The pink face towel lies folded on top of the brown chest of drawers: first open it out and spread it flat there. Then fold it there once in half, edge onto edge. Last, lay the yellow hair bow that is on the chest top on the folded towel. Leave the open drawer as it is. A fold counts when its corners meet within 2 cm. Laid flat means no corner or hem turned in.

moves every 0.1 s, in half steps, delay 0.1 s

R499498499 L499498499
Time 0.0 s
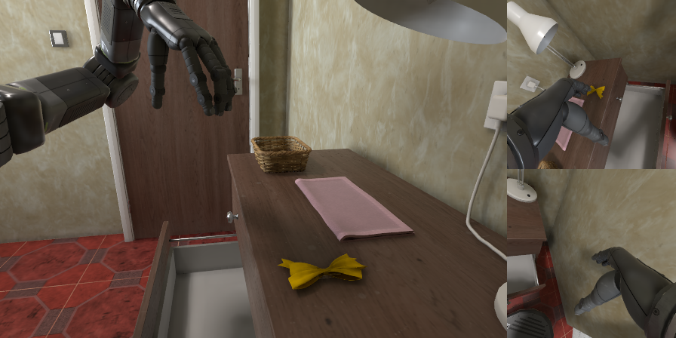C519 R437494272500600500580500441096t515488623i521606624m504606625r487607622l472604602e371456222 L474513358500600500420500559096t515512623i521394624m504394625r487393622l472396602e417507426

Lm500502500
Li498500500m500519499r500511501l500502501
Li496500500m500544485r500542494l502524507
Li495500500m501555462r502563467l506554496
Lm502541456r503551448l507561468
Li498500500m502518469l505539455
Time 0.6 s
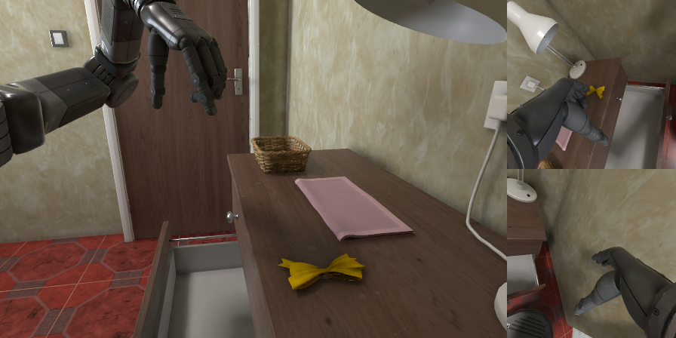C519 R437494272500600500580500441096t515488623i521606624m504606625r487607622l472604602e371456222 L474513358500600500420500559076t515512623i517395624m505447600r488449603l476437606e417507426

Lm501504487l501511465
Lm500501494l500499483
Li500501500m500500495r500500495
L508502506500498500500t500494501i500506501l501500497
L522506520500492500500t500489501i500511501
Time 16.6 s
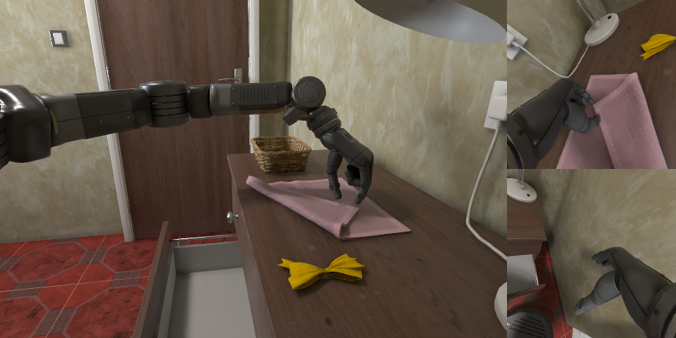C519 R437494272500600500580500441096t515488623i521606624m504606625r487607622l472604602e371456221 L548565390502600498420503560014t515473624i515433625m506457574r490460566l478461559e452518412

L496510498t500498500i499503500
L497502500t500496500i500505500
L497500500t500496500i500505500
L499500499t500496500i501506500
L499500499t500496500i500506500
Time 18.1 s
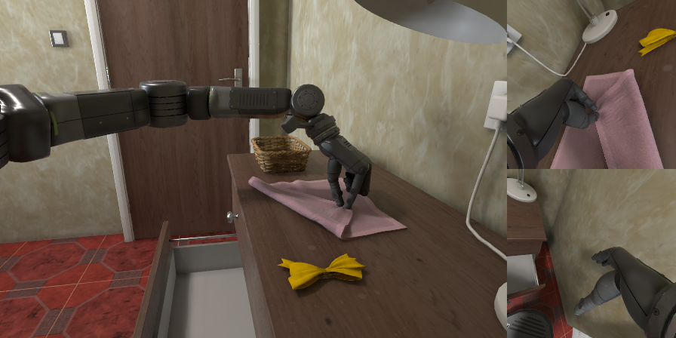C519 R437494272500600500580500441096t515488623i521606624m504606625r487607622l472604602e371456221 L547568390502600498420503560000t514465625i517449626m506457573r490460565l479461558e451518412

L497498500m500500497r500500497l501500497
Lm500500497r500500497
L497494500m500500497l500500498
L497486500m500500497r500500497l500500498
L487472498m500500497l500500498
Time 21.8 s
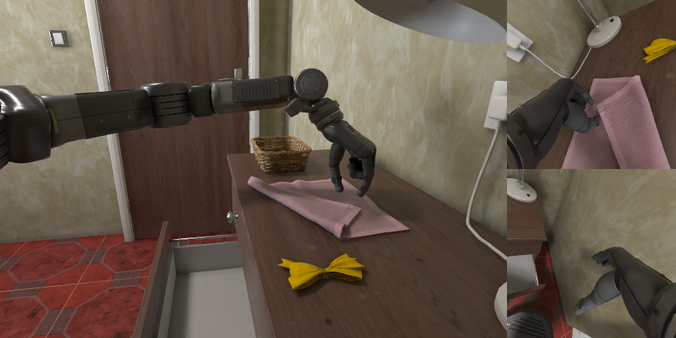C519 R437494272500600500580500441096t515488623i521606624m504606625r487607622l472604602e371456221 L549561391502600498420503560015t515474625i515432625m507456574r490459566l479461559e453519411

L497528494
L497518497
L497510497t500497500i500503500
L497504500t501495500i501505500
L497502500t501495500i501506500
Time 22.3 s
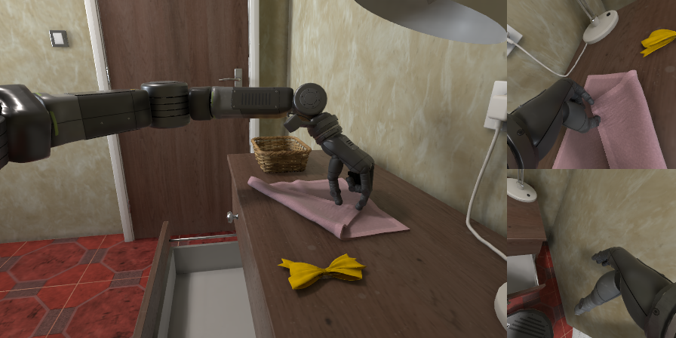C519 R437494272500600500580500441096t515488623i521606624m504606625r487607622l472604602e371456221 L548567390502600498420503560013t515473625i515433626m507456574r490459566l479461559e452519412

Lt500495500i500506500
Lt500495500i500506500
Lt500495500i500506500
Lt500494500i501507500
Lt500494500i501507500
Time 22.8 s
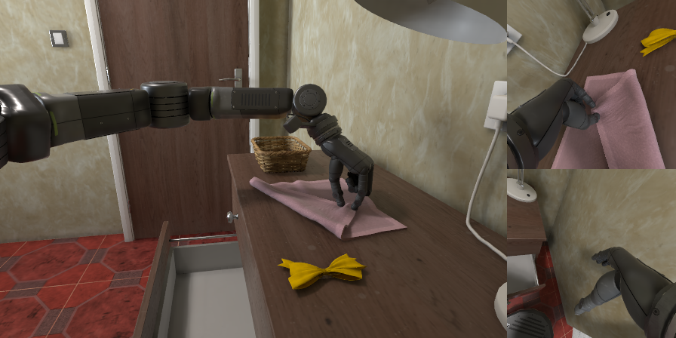C519 R437494272500600500580500441096t515488623i521606624m504606625r487607622l472604602e371456221 L548568390502600498420503560004t515467625i515440626m507456574r490459566l479461559e452519412

L497498500t500493499i501508499
Lt500491499i501509498
Lt500492499i501509498
Lt501495499i501504499
Lt501490497i501509497m500500499
Lt502486495i503514495m500500497r500500497l500500498
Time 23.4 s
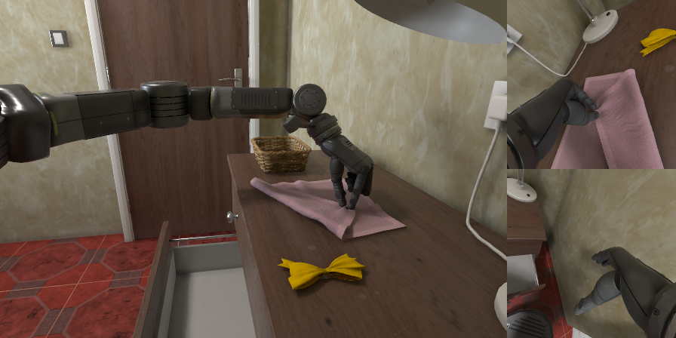C519 R437494272500600500580500441096t515488623i521606624m504606625r487607622l472604602e371456221 L548567390502600498420503560000t514463626i516445626m506456574r490459566l479461559e452519412

Lt502484494i503516494l501500497
Lm500500497r500500497
Lt501484495m500500497r500500497l501499497
L497494500m500500497
L496486498m500500497r500500497l500500498
L487472498m500500497r500500497l500500498
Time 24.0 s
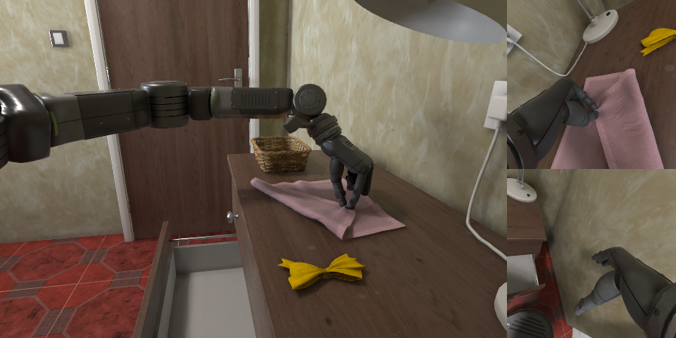C519 R437494272500600500580500441096t515488623i521606624m504606625r487607622l472604602e371456221 L548567390502600498420503560000t515463625i517446626m507456569r490459561l479460555e452519412

L477458497m500500497l500500498
L468448495m500500497r500499497l500499498
L463450494m500500497l500499498
L475468497m500499498
Lr500499499l500499499
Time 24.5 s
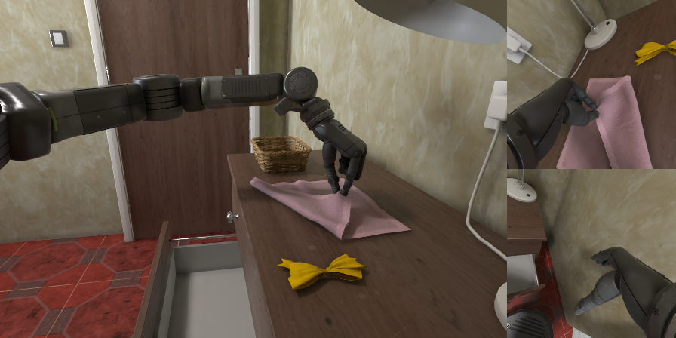C519 R437494272500600500580500441096t515488623i521606624m504606625r487607622l472604602e371456221 L543558389503600498420503560000t515462625i517445626m507456564r490459557l478460552e447515415

L499496499m500499499l500499499
Lr499499499
Lr499499499
hold
L494494497500502500500e500508500
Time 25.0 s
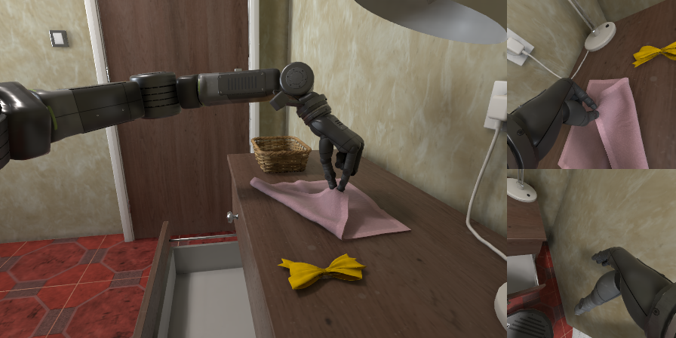C519 R437494272500600500580500441096t515488623i521606624m504606625r487607622l472604602e371456221 L542557389502600498420503560000t515462625i517445626m507455563r490457556l478458551e446514416

L482486493500508500500
L465476484500516500500
L447472473500526500500
L434474460500534500500
L430486453500538500500
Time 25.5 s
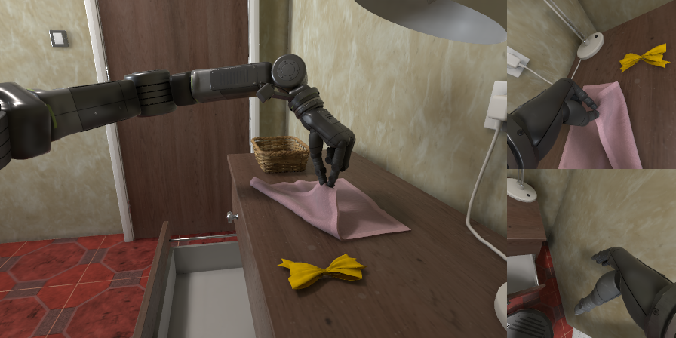C519 R437494272500600500580500441096t515488623i521606624m504606625r487607622l472604602e371456221 L534553385502600498429503570000t515462625i517445626m507455563r490457556l478458551e443513418

L429500449500538500500
L432520446499538501500
L435536443499538501500
L445548448499534501500
L452556452500530500500
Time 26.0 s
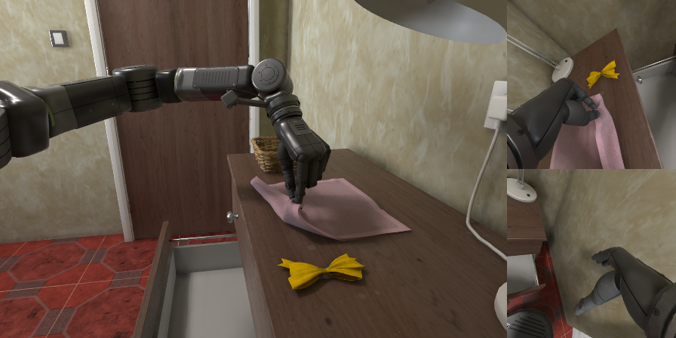C519 R437494272500600500580500441096t515488623i521606624m504606625r487607622l472604602e371456221 L517557372502600497456503590000t516462625i517445626m507455563r490457556l478458551e436511421

L465548464500522500500
L475536474500516500500t500485495
L488518487t500491496i501510496m500501503r500501502l500501501
Lt499501498i499499499m500502507r500502506l501502505
Lt499508499i499491499m500501507r501503507l500501506
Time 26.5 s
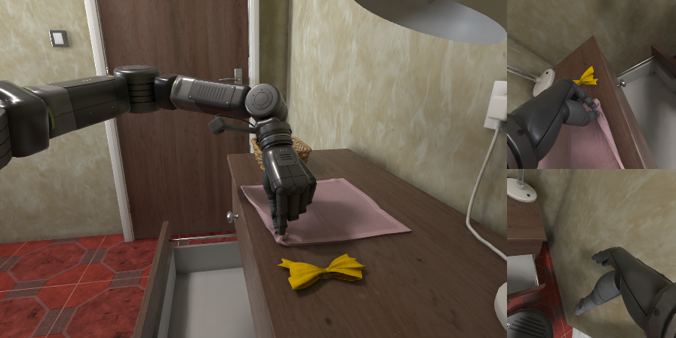C519 R437494272500600500580500441096t515488623i521606624m504606625r487607622l472604602e371456221 L511567365501600497470503595000t516463625i517445626m507456564r490458557l478459551e436511421

Lt499509499i499490499r500501507l501501507
Lt499509500i499490499m500500502
Lt499504500i499496500m500500502r500499503l501501503
Lt500501500m500500502r500500502
Lt500498500i500499500m500500504
Lt501493499i501504499m500500502r500500499l500500499
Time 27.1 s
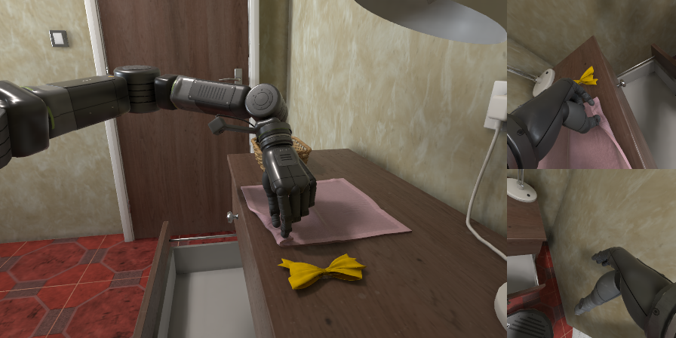C519 R437494272500600500580500441096t515488623i521606624m504606625r487607622l472604602e371456221 L511567365501600497470503595012t515472624i515434625m507457571r490460566l479461560e436511421

L494498500t501489498i501508498m500500498r500500497l500500497
L479498495t501489498i501509498l501500497
L465494492r500500498
L461482493t500501500i500499500m499500500l501500500
L468466495t499510502i499492502m499500502r500500502l500500502
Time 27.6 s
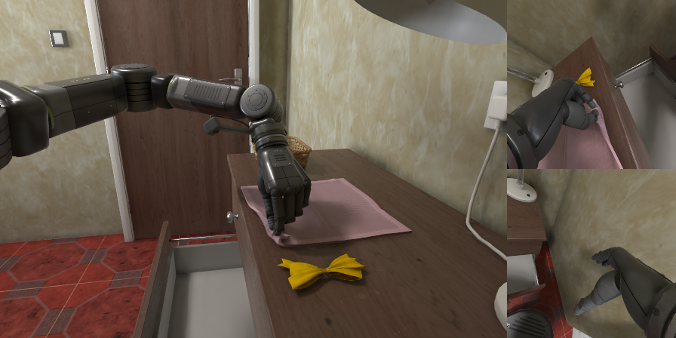C519 R437494272500600500580500441096t515488623i521606624m504606625r487607622l472604602e371456221 L508567365501600497470503595000t516460622i516443623m507457571r490460563l479461557e433510422

L479448498t499515502i499489502m500500502e480500508
L489438503499496501500t499512502i499491502m500500502r500500502
L494442514499488501500m500500502r500500501l500500501
L494458528500478500500r500500501
L492476541500470500500
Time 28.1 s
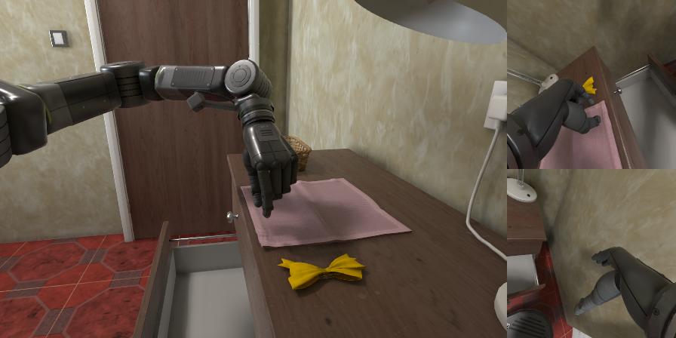C519 R437494272500600500580500441096t515488623i521606624m504606625r487607622l472604602e371456221 L503555365501600497466504594015t515475624i515432626m506457573r490460565l479461559e428509424

L490490548500466500500
L492498552500464500500
L492500552500464500500
L493502551500464500500
L493502551500464500500
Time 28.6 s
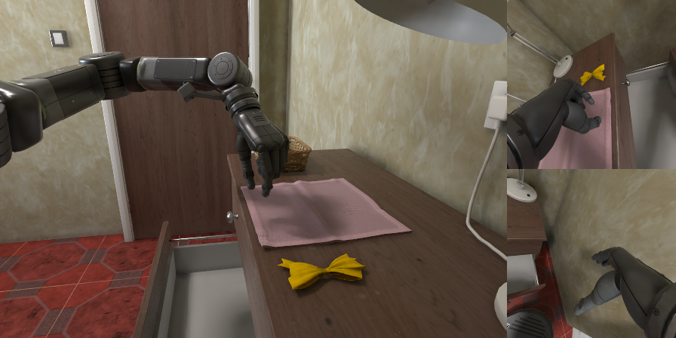C519 R437494272500600500580500441096t515488623i521606624m504606625r487607622l472604602e371456221 L501552378502600497440504580017t515476625i515431626m506457574r490460566l479461559e415504426

L492500549501464499500
L492500552501462499500
L492500549500464500500
L493500551500464500500
L495500549501464501500
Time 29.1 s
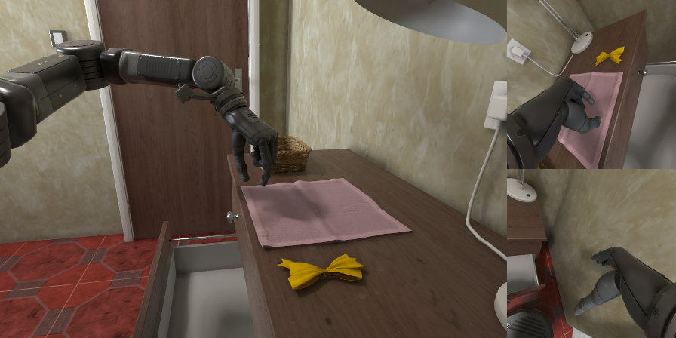C519 R437494272500600500580500441096t515488623i521606624m504606625r487607622l472604602e371456221 L500553391503600498418504557017t515476625i515431626m506457574r490460566l479461559e405498426

L493500551501464501500
L493500548500464500500
L493500551501462499500
L493500551501462499500
L493498551500464500500
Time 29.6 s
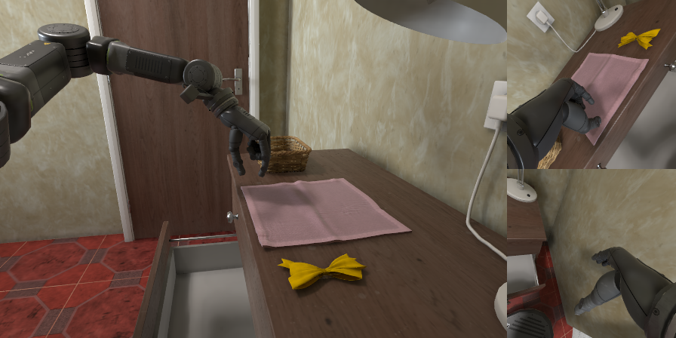C519 R437494272500600500580500441096t515488623i521606624m504606625r487607622l472604602e371456221 L498554404503600499404503527017t515476625i515431626m506457574r490460566l479461559e398490423

L493498551500464500500
L495500549501464501500
L493500545503466500500
L495500541501470499500
L495500530500478500500
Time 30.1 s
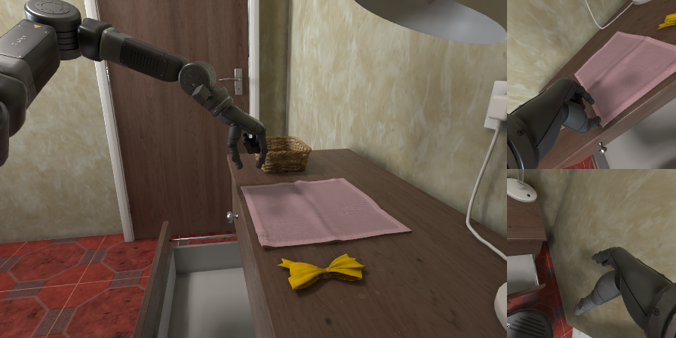C519 R437494272500600500580500441096t515488623i521606624m504606625r487607622l472604602e371456222 L497554418503600500400503496017t515476625i515431626m506457574r490460566l479461559e397480418

L497500520500484500500
L498502510
L499502501
L500502497500500500500
hold
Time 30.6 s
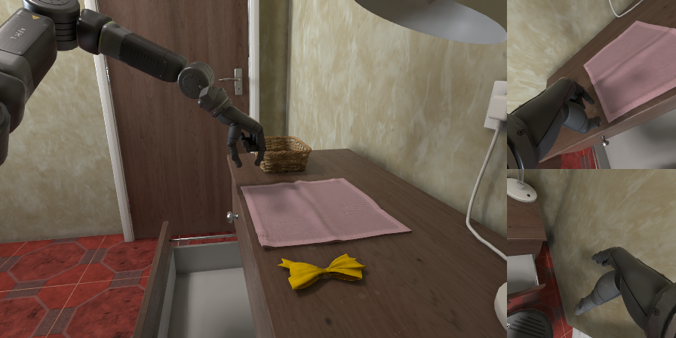C519 R437494272500600500580500441096t515488623i521606624m504606625r487607622l472604602e371456222 L496555423503600500401504483017t515476625i515431626m506457574r490460566l479461559e399477416

hold
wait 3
L501498499
hold
hold
hold
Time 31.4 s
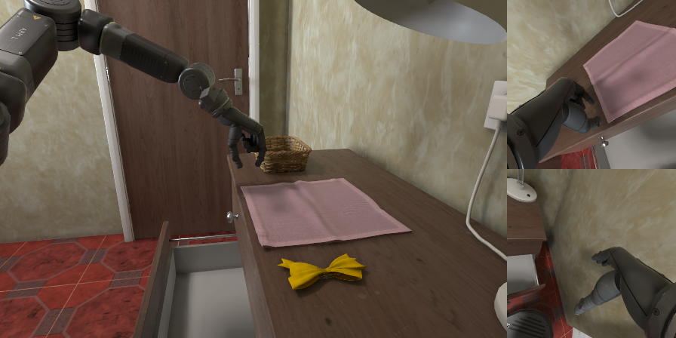C519 R437494272500600500580500441096t515488623i521606624m504606625r487607622l472604602e371456221 L497556423503600500401503483017t515476625i515431626m506457574r490460566l479461559e399477416

L502512493
L504528490
L506538489e536488494
L504540490e538488491
L503538492e537492492
L500532494e528498495
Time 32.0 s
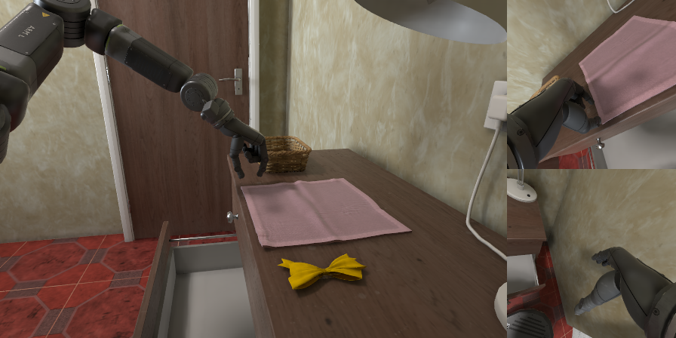C519 R437494272500600500580500441096t515488623i521606624m504606625r487607622l472604602e371456222 L498563421503600500401503484017t515476625i515431626m506457574r490460566l479461559e405475415

L499522499e521498496
L499512499t500495500i499504500e516500499
L500506500t500493500i500506500e510502502
L501502499i500507500e507502502
L501502499t500494500i501507500e507504502
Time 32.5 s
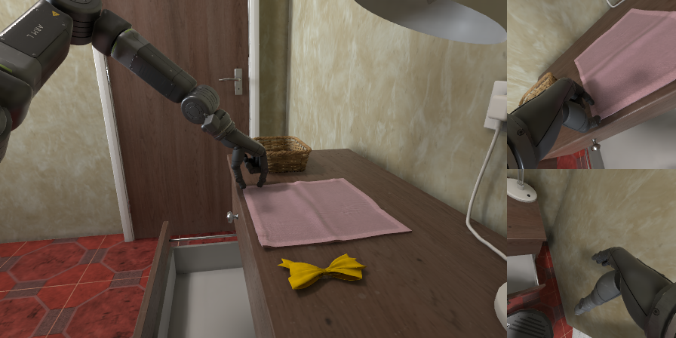C519 R437494272500600500580500441096t515488623i521606624m504606625r487607622l472604602e371456222 L498568420503600500401503483012t515472625i515434626m506457574r490460566l479461559e410474414

L504504499t501494500i501507500e507504502
Lt501494500i501507500e507504502
Lt501494499i501508499
L501504499t500494499i501508499
L503504500t500494500i501507499
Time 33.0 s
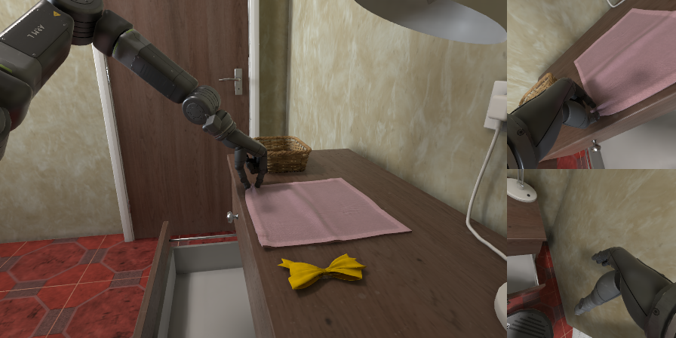C519 R437494272500600500580500441096t515488623i521606624m504606625r487607622l472604602e371456222 L499568421504600500401504483000t515465625i516443626m506457574r490460566l479461559e411474414

L504502499t500499500i501507499
Li501507498
L501504499t500492498i501507498
Lt501486496i502510496m500500498r500499498l500500498
Lt501482495i502514495m500500497r500500497
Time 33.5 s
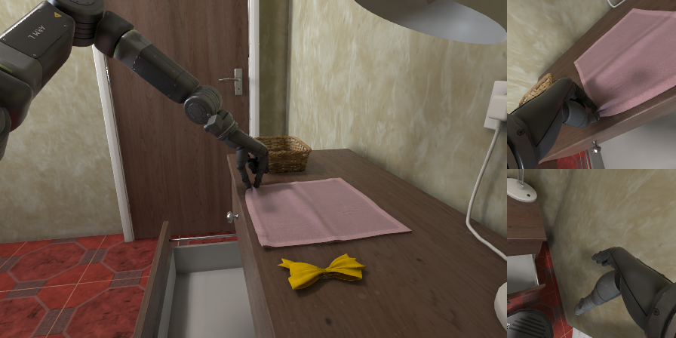C519 R437494272500600500580500441096t515488623i521606624m504606625r487607622l472604602e371456222 L500568421503600500401503483000t515466626i517448626m506457574r490460566l479461559e411475415

Lm500500497l501500497
Lm500500497r500500497
Lm500500497r500500497l501499497
L499498499m500500497r500500497
L500494497m500500497r500500497l500500498
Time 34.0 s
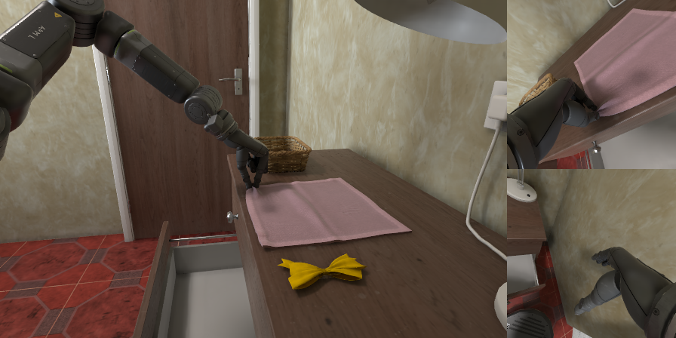C519 R437494272500600500580500441096t515488623i521606624m504606625r487607622l472604602e371456222 L500568421503600500401503483000t514465626i517448626m506456569r490460561l479460555e411475415

L500484494m500500497r500500497l500500498
L502476490m500500497l500500498
L500468486501500499500m500500497r500499498l500499498
L500470486
L500478489m500499498l500499499
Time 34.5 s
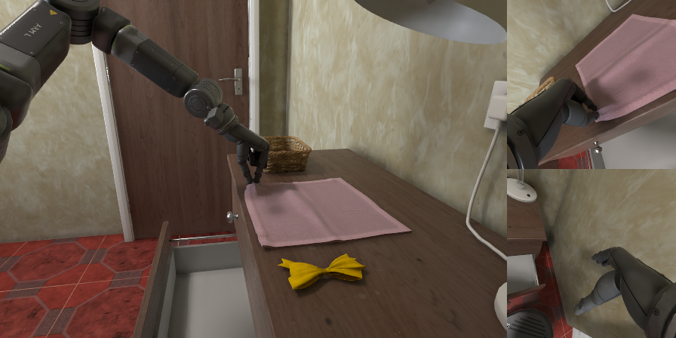C519 R437494272500600500580500441096t515488623i521606624m504606625r487607622l472604602e371456221 L500564419504600501401504483000t515464626i517448626m506456564r491459558l479460552e409474414

Lr499499499l500499499
Lm500499499
Lr499499499
Lr500499499
L502492490r500498499
L506482478
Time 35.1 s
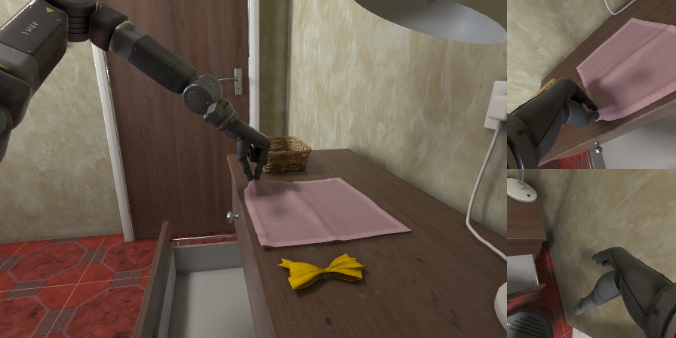C519 R437494272500600500580500441096t515488623i521606624m504606625r487607622l472604602e371456222 L500562418504600501401504483000t515464626i517448626m506455563r490458556l478459551e408472413

L511472459
L515462444
L520458434500498500500e513480482
L521456430e504500499
L520456428e503518514
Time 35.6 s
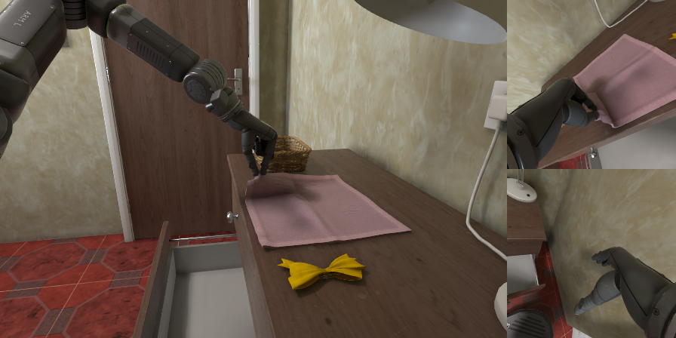C519 R437494272500600500580500441096t515488623i521606624m504606625r487607622l472604602e371456221 L504554406503600501402504483000t515464626i517448626m506455563r490457556l478459551e411467409

L519460427e507528521
L513472424e515534524
L503490419500498500500e522534520
L495506422e528522512
L490520429e532512502
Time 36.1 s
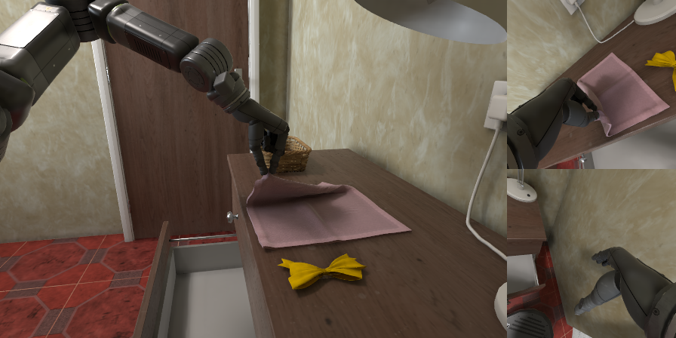C519 R437494272500600500580500441096t515488623i521606624m504606625r487607622l472604602e371456222 L507548387504600501402504481000t515464626i517448626m506455563r490457556l478459551e413473413

L489524442
L488522456
L492512474
L496506484
hold
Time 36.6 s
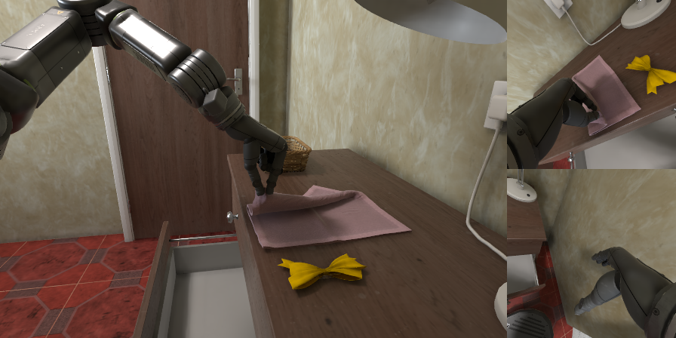C519 R437494272500600500580500441096t515488623i521606624m504606625r487607622l472604602e371456222 L505553375504600501402504481000t515464626i517448626m506455563r490457556l478459551e419475413

hold
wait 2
L499496499500498500500
L499498493
L502498482
L503498472
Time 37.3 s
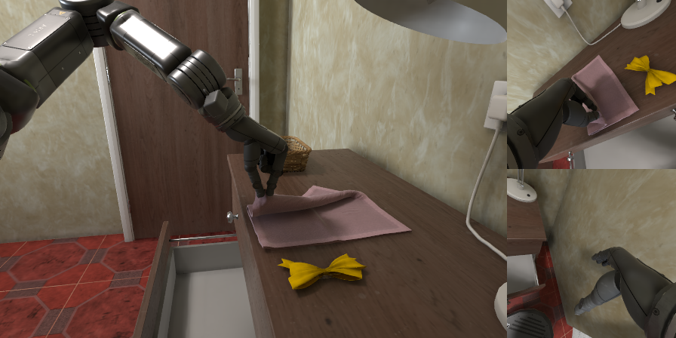C519 R437494272500600500580500441096t515488623i521606624m504606625r487607622l472604602e371456222 L505553374503600501402504481000t515464626i517448626m506455563r490457556l478459551e420475413

L505498470
L503508475
L500522486
L499534493
L497542497
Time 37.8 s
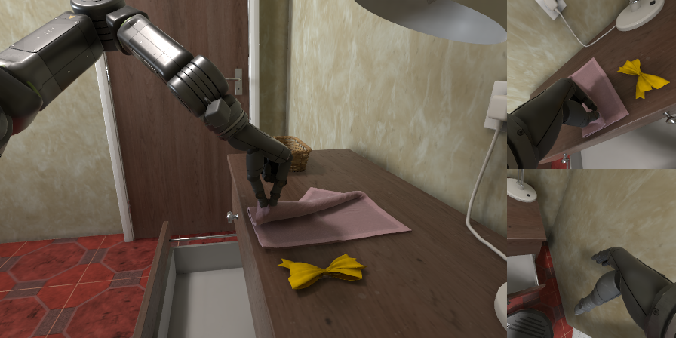C519 R437494272500600500580500441096t515488623i521606624m504606625r487607622l472604602e371456222 L506557369503600501402504481000t515464626i517448626m506455563r490457556l478459551e426478413

L497542497
L497536497
L499522496t501485495i502511496m500500501r500500501l500500501
Lt501494497i500502498m500501505r500501502l500500503
Lt500503498i498488501m500501509r500501505l501502507
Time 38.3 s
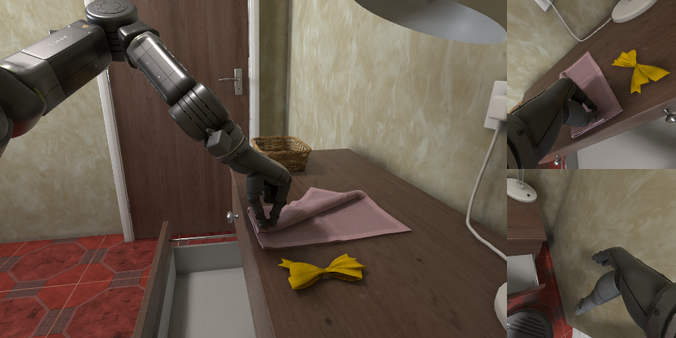C519 R437494272500600500580500441096t515488623i521606624m504606625r487607622l472604602e371456222 L506565368503600501402504481000t515465626i517449625m506455563r490457556l478459551e431482414

Lt500506499i498484501m500499507r500502505l500501505
Lt501506499i498481500m500500506
Lt500505500i499489499m500500504r500500502l500500502
Li500498499r500500502
Lr500500502
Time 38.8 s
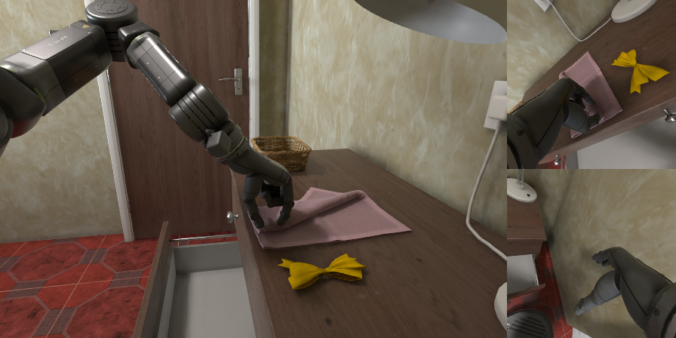C519 R437494272500600500580500441096t515488623i521606624m504606625r487607622l472604602e371456222 L506565368503600501402504481012t515471624i515432626m506456574r490459562l478460558e431483414

L497486500t500505500i500498499r500500502l501500501
L499466501r500500502
L503450506500498500500i500497500l501501501
L507442516500492500500r500501501
L516454531500482500500r500501501
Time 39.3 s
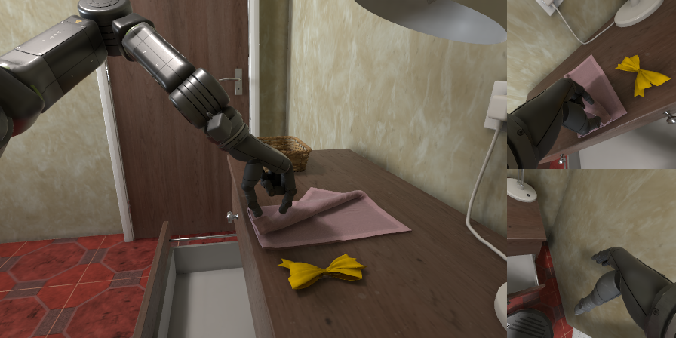C519 R437494272500600500580500441096t515488623i521606624m504606625r487607622l472604602e371456222 L507559369503600501402503480017t515476624i515431625m506456575r490459565l479461559e428480413

L524474549500474500500
L531492562500468500500
L534498567500464500500
L537498567500462500500
L535498566501462499500
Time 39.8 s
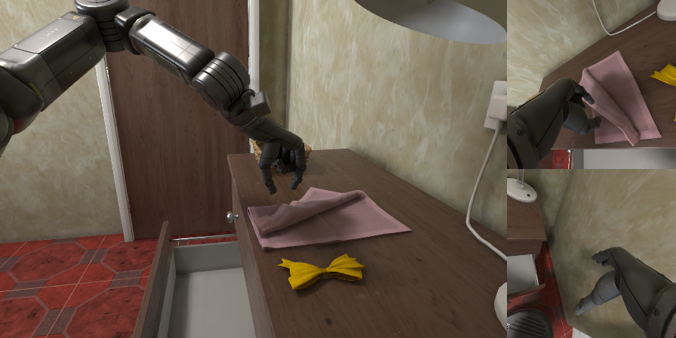C519 R437494272500600500580500441096t515488623i521606624m504606625r487607622l472604602e371456222 L514554383503600501411503455017t515476624i515431625m506456575r490460566l479461560e428478412

L534498564501464499500
L534498567501464499500
L535500569500464500500
L535498569500462500500e536516491
L533498563500464500500
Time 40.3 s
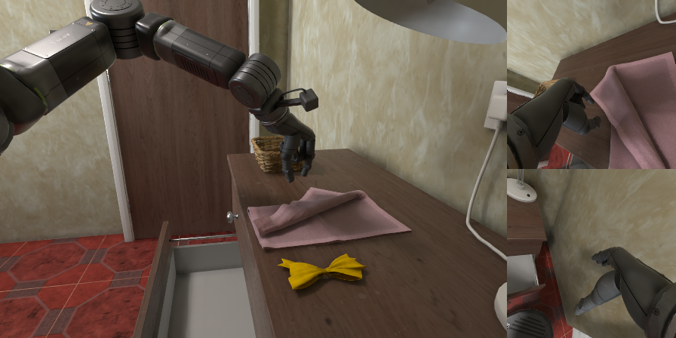C519 R437494272500600500580500441096t515488623i521606624m504606625r487607622l472604602e371456221 L524555401502600502430503429017t515476624i515431625m506456575r490460566l479461560e434481411

L530498557501468499500
L526498547501474499500
L518498536501480499500
L509498521501488499500
L503500509
